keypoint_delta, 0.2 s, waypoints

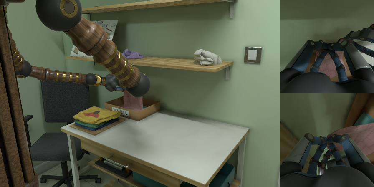R -39 400 1652, 28 29 92, -80 60 5, 7, tips 0 -12 173, 13 1 174, 1 14 176, -11 -2 173. L -115 420 1701, 82 28 50, 52 -75 -42, 4, tips 0 13 174, 11 4 173, -2 -10 173, -14 2 175. Base. Camera 617, -1 28 96, 100 4 0

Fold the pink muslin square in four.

R491493483495507499505499498t500512492i476499484m499474481r521502485 L487494485497509503501502498t500486491i479496485m502521485r525498483 B500500500
